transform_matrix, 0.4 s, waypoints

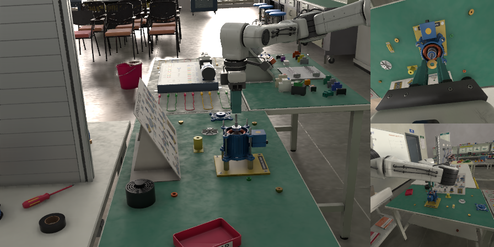R 754 -131 939, 0 0 -100, 1 100 0, 25. Base. Camera 917 1109 1369, 0 -93 -36, -100 2 -5
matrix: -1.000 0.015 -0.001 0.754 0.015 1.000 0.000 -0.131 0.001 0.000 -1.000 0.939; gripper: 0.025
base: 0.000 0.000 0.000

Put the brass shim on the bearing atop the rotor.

matrix: -1.000 0.011 -0.003 0.753 0.011 1.000 0.000 -0.133 0.003 0.000 -1.000 0.911; gripper: 0.000
